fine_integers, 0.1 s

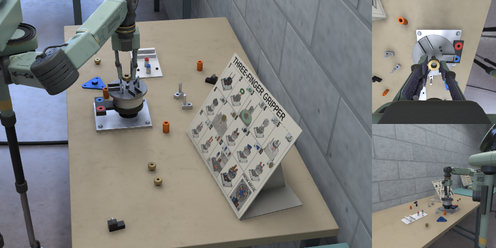R 546 67 167, 0 0 -100, -97 -25 0, 27. Base. Camera 825 -1555 1139, -4 81 -58, 100 7 3
54631,6678,16746,24794,-19290,-13,2726,0,0,0

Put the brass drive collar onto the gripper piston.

54630,6678,16246,24759,-19314,6,1764,-3,-9,-1
